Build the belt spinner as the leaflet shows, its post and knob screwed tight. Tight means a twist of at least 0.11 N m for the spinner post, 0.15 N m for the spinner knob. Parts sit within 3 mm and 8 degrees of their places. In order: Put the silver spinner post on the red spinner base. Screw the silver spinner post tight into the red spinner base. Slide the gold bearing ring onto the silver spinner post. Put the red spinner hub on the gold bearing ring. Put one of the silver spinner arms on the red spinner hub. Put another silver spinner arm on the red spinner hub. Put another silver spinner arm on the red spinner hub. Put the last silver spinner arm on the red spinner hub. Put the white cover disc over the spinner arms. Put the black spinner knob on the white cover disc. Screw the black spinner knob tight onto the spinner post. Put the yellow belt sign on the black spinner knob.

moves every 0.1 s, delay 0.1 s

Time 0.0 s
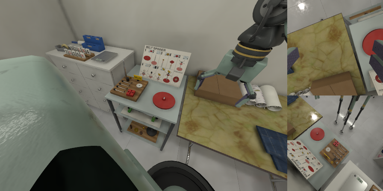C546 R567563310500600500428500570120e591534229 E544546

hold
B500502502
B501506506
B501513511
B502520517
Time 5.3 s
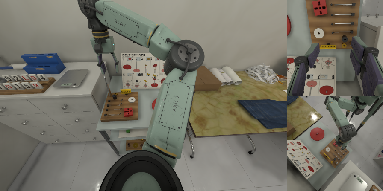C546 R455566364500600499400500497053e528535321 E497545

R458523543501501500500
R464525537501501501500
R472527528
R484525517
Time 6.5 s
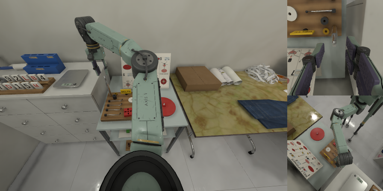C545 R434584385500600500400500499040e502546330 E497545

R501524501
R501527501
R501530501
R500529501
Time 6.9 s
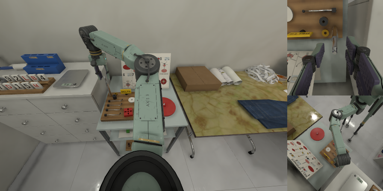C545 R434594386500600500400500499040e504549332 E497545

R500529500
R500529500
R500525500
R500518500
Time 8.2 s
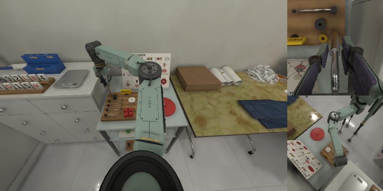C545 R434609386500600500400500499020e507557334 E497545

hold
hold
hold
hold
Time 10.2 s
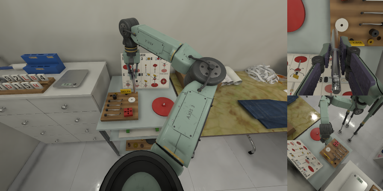C545 R488584375499600501400499494016e551545313 E497545

R565504486499498500500
R564506487
R563509487500499500500
R560512487500499499500
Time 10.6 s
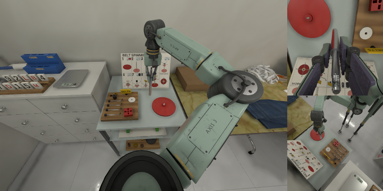C545 R516585369499600500400499492016e567549299 E497545

R553519489500499499500
R541524491
R523524495
R508520498
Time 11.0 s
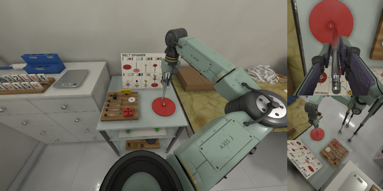C545 R537592364500600500400500490016e578556287 E497545

R500512500
hold
hold
R500499500
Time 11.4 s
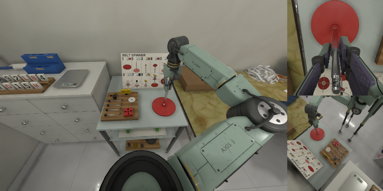C545 R539598364500600500400500490016e579558286 E497545

R500500500
R500504499
R500508499
R500510499
R500508500
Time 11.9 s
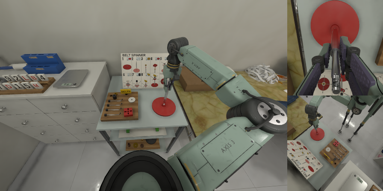C545 R539600364500600500400500490016e580559285 E497545

R500504500
R500501500
hold
hold
R500503500
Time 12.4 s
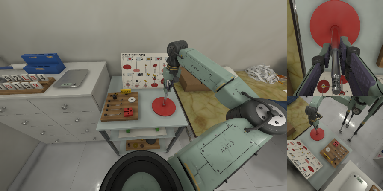C545 R539602364500600500400500490016e580560285 E497545

R500505500500502500500
R501504500500512500500
R501502500500526500500
R501502500500541500500
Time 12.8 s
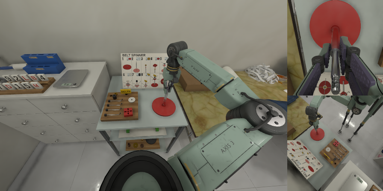C545 R540603364500600500400500497016e580561285 E497545

R500502500500552500500
R500502500500558500500
R500502500500560500500e498484495
R500502500500560500500
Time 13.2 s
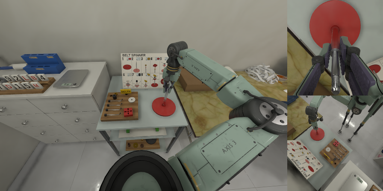C545 R540603364500600500420500560016e580557284 E497545

R500502500500559500500
R500502500500558500500
R500502500500560500500
R500502500500559500500
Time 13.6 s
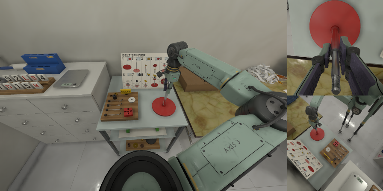C545 R540603363500600500492500600016e579551282 E497545

R499502500500560500500e498493499
R499502500499559500500e499499501
R499502500499558500500
R500502500500560500500e500502501
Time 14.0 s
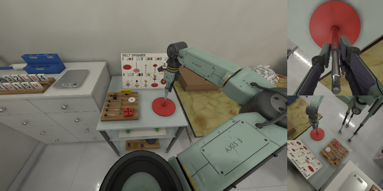C545 R540603363500600500568500573016e578547281 E497545

R500502500500559500500
R500502501500559500500e501504501
R500502500500558500500e501504502
R500502501500558500500
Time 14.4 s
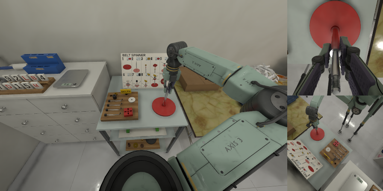C545 R539603363500600500600500497016e577547282 E497545

R500502501500558501500e501503501
R500502501500559500500
R500502501500559500500e500499499
R500502500500559500500e501504501
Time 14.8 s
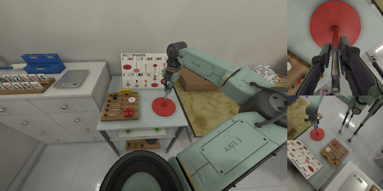C545 R539603363500600500565500424016e577547282 E497545

R500502501500558500500
R500502501500558501500e501501499
R500502501500557500500e502504500
R500502501500545500500
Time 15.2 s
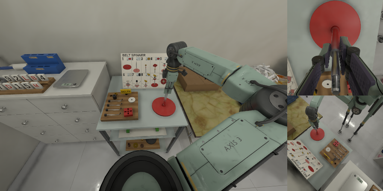C545 R539603364500600500486500401016e577546282 E497545

R500502500500532500500
R500502500500517500500
hold
hold
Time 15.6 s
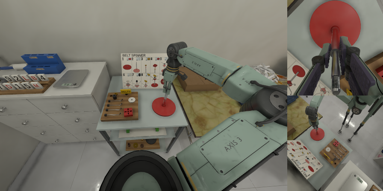C545 R540604364500600500442500419016e577546282 E497545

hold
R500502501500499500510
hold
R500502501500498500500
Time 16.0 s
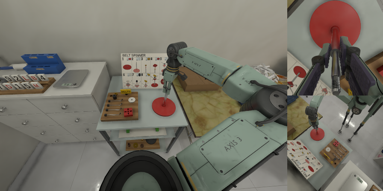C545 R540604364500600500441500419019e577546282 E497545

R500500500500495500500
R500498500500485500500
R500498500500472500500
R499499500500458500500
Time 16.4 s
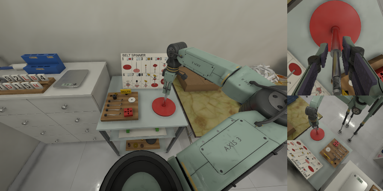C545 R540604364500600500454500411026e577547282 E497545

R500500499500447500500
R500500499500442500500
R500500499500440500500e504518504
R499500500500441500500
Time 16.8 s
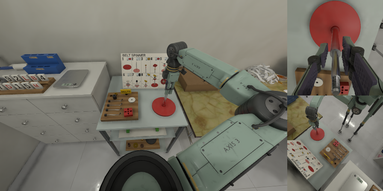C545 R540603363500600500528500404026e579551283 E497545

R500500500500441500500
R500500500500440500500
R500500500500439500500
R500501499500441500500e500498499
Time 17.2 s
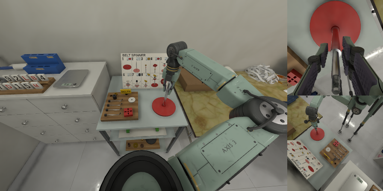C545 R539603363500600500591500458026e580557284 E497545

R501500499500442500500
R501500499500440500500
R500500500500440500500e500498499
R500500501500441500500
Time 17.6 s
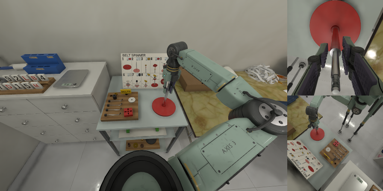C545 R539603363500600500592500540026e580559284 E497545

R501499500500441500500
R501501500500441500500e500501500
R501501501500440500500e499493498
R500500500500440500500
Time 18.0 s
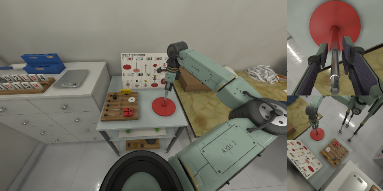C546 R540603363500600500531500595026e580559284 E497545

R500499500500440500500
R500500500500441500500e500498499
R500500501500441500500e499494499
R500500500500440500500
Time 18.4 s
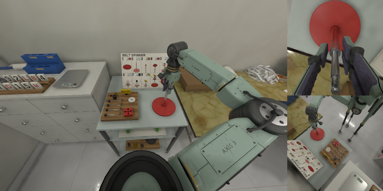C546 R540603363500600500448500585026e580558284 E497545

R500501500500443500500e500502501
R500500501500453500500e499493498
R500499500500468500474
R500500500500482500500
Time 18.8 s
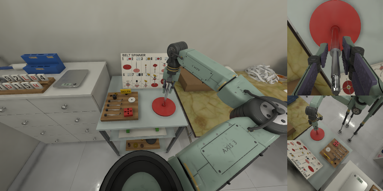C545 R540603364500600500404500529026e580557284 E497545

R500501500500492500500
R500500500500497500500
R500500500500502500500
R500500500500513500500
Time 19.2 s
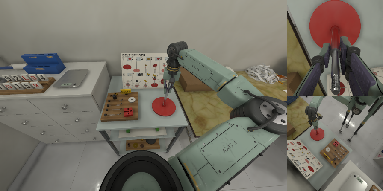C545 R540603364500600500402500518017e580557284 E497545

R500500500500527500500
R500500500500542500500
R500500500500553500500
R500500499500559500500
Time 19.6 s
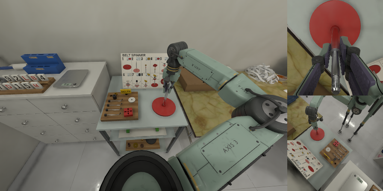C545 R540603364500600500419500559016e579555283 E497545

R500500499500560500500
R500500500500561500500
R500500500500560500500
R500500500500561500500e498493499
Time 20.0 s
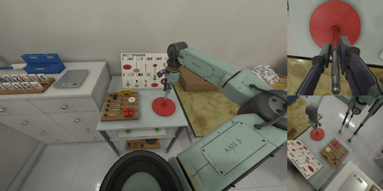C545 R540603363500600500492500600016e578550282 E497545

R499500500500560500500
R499500500500562500500e499498501
R500500500500560500500e500502501
R500500500500559500500e499499501
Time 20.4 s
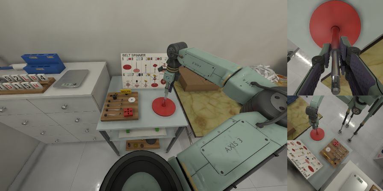C545 R540604363500600500571500570016e578547281 E497545

R500500500500560500500e501503501
R500500501500560500500
R500500501500560500500e500501501
R500500501500561500500e500502501
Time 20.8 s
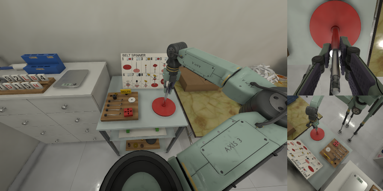C545 R539604363500600500600500493016e578547281 E497545

R500500501500561500500
R500500501500560500500e500501501
R500500501500560500500
R500500501500560500500e500500500
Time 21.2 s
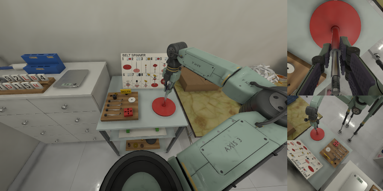C545 R539604363500600500560500420016e578547282 E497545

R500500501500561500500e501503500
R500500501500560500500
R500500501500558500500
R500500500500546500500e500499500
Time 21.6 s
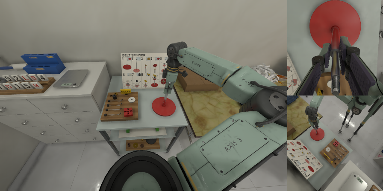C545 R539604364500600500477500403016e577547282 E497545

R500500500500532500500e503508501
R500500500500517500500
hold
hold
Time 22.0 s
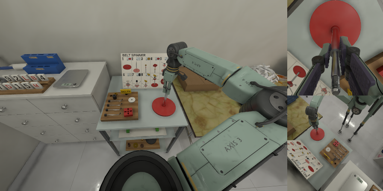C545 R539604363500600500441500419016e577547282 E497545

hold
R500500501500500500510
R500500501500499500500
R500500500500498500500
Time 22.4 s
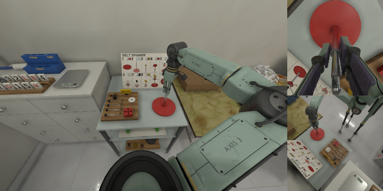C545 R539604364500600500441500419020e577547282 E497545

R500500500500495500500
R500500500500485500500
R500500500500473500500
R500500499500458500500
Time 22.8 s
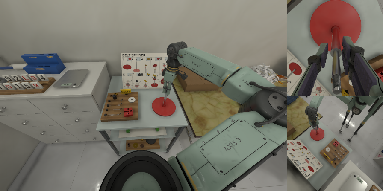C545 R539604364500600500454500411026e577547282 E497545

R500500499500447500500
R499500500500441500500
R499501500500440500500
R500500500500440500500e503516504
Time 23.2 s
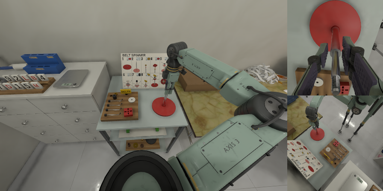C545 R539604364500600500527500404026e579552283 E497545

R501500499500440500500
R500500500500440500500
R500500500500440500500e500502501
R500500499500441500500e500498499
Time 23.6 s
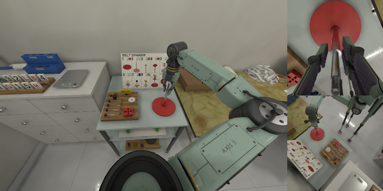C545 R539604363500600500591500458026e580558284 E497545

R501500499500441500500
R500500500500440500500e501506501
R500500500500440500500e500496498
R500500500500441500500
